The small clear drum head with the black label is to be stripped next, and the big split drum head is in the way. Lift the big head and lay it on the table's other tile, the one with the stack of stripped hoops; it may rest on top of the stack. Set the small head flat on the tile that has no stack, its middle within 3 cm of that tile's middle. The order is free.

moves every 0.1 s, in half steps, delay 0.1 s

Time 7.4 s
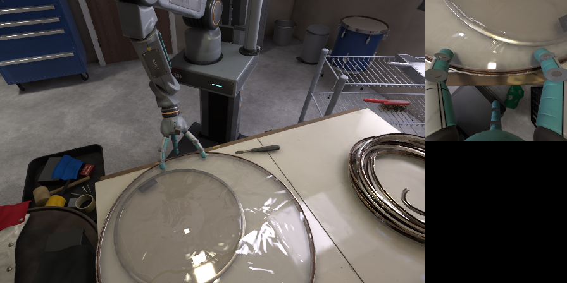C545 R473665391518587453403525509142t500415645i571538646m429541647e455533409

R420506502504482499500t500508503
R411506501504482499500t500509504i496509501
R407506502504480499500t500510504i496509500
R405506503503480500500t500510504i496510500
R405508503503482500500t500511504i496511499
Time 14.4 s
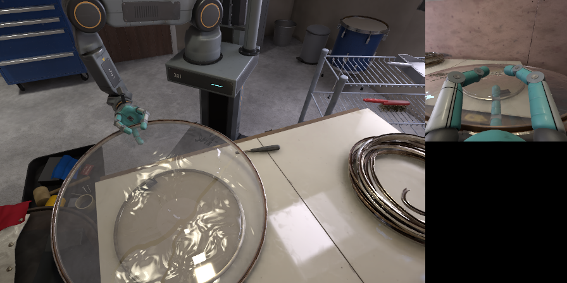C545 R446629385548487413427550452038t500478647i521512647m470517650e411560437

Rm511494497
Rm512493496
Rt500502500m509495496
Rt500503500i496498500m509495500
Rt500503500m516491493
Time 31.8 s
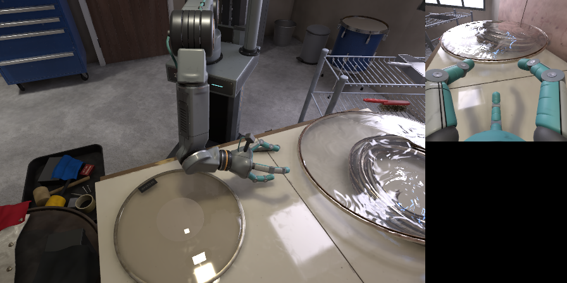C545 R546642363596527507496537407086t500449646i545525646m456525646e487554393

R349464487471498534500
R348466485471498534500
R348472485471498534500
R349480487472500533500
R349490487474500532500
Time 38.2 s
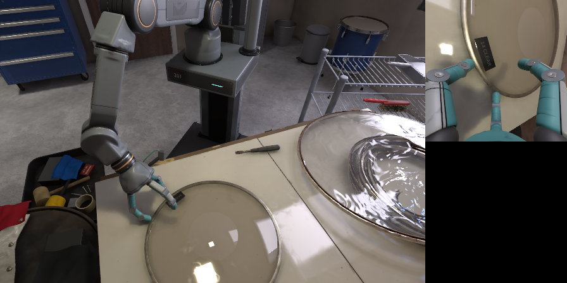C545 R469657338554579471494469405086t500449647i545525646m456526647e455547403

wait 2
R498496504t500500501
R493490508
R489478516
R485464526
R484444542
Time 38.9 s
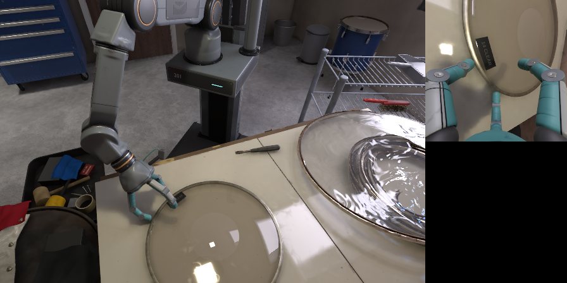C545 R468655339554579471494469405086t500449647i545525646m456526647e454544404

R482426553
R484408566
R487400574
R489402573
R490412564
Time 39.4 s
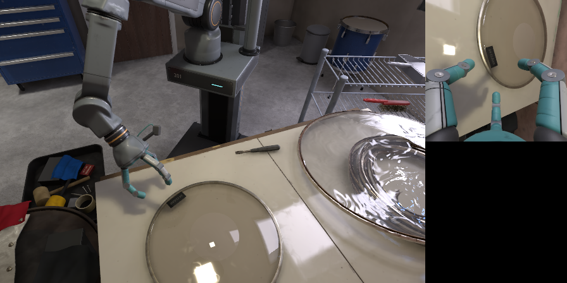C545 R464638351554579470494469405086t500449647i545525646m456526647e453525414

R494434549
R495454534
R499474518
hold
hold
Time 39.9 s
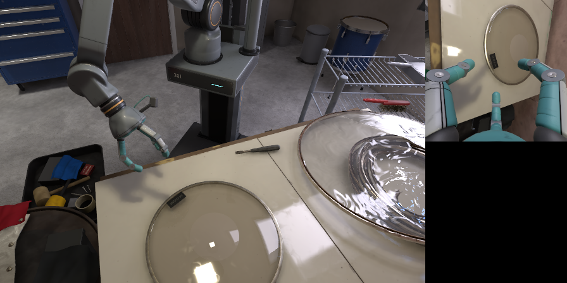C545 R463627359554579471494469405086t500449647i545525646m456526647e454516421

hold
hold
hold
hold
hold
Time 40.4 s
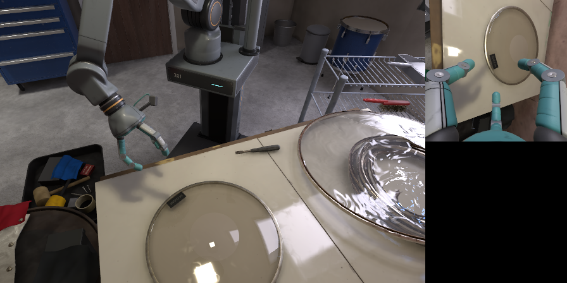C545 R463626360555579471494469405086t500449647i545525646m456526647e454516421

hold
hold
hold
hold
hold
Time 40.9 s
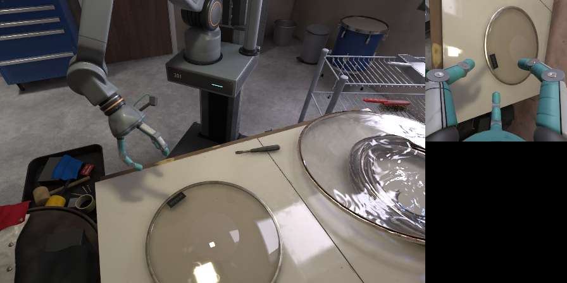C545 R463626359555579471494469405086t500449647i545525646m456526647e454516421

done
